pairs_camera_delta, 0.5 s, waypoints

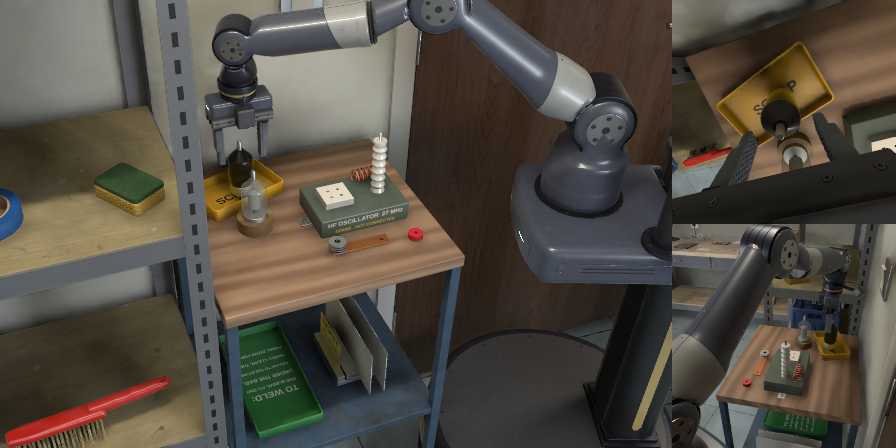R -172 -130 1534, -2 79 62, 92 -22 31, 67. Base. Camera 954, 2 -79 -62

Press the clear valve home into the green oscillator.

position x=+25 y=+5 z=-85 rotation rx=+0.0 ry=+0.0 rz=-0.1 | base forward=+0 left=+0 turn_left=+0.0
